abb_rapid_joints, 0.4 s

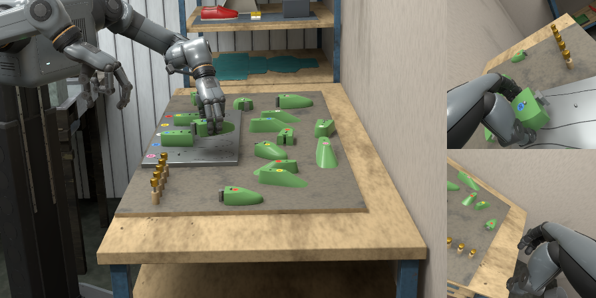R joints 25 85 -10 119 83 -67 18, 561 -318 289, 1 0 -100, 93 36 1, 55, tips 17 10 124, 27 82 125, 6 82 124, -13 41 66. L joints 22 56 -38 127 43 -64 24, 517 128 103, 0 0 -100, -81 59 0, 57, tips 17 -10 124, 27 -85 125, 6 -83 124, -13 -42 57. Torso joints 715. Base. Camera 1509 -1320 634, -52 79 -32, 84 53 -4
T_ROB_R: MoveAbsJ [24.9,85.3,-10.5,118.9,82.8,-67.3,18.1], vmax, fine, tool0;
T_ROB_R: g_MoveTo 55.4;
T_ROB_R: Set_thumb [17.0,10.4,123.6];
T_ROB_R: Set_index [26.8,82.3,124.5];
T_ROB_R: Set_middle [5.6,82.4,124.3];
T_ROB_R: Set_ring [-13.1,40.5,66.5];
T_ROB_L: MoveAbsJ [22.4,55.6,-37.9,126.5,43.5,-64.3,24.0], vmax, fine, tool0;
T_ROB_L: g_MoveTo 57.2;
T_ROB_L: Set_thumb [16.5,-10.2,123.5];
T_ROB_L: Set_index [27.0,-84.7,124.7];
T_ROB_L: Set_middle [5.6,-83.0,124.2];
T_ROB_L: Set_ring [-13.5,-42.0,56.9];
Set_torso [715.0];
Set_base [0.0,0.0,0.0];

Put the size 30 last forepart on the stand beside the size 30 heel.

T_ROB_R: MoveAbsJ [24.8,85.3,-10.5,118.8,82.7,-67.2,18.0], vmax, fine, tool0;
T_ROB_R: g_MoveTo 54.9;
T_ROB_R: Set_thumb [17.1,10.2,123.5];
T_ROB_R: Set_index [27.1,81.9,124.5];
T_ROB_R: Set_middle [5.6,82.6,124.3];
T_ROB_R: Set_ring [-13.2,40.5,66.4];
T_ROB_L: MoveAbsJ [13.9,71.3,-28.4,129.7,74.2,-54.1,-11.0], vmax, fine, tool0;
T_ROB_L: g_MoveTo 42.5;
T_ROB_L: Set_thumb [17.9,-29.8,121.4];
T_ROB_L: Set_index [26.0,-75.0,123.7];
T_ROB_L: Set_middle [5.6,-73.1,122.4];
T_ROB_L: Set_ring [-13.3,-41.3,57.6];
